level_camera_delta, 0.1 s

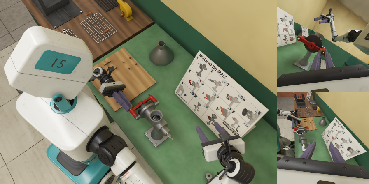R 184 940 343, -16 64 75, 98 0 21, 60. L -139 1097 512, 61 -1 -80, -62 -64 -46, 16. Base. Camera 2096, -8 88 48, 100 9 0

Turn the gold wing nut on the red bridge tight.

R500500500 L500500500505500494484 B500500500
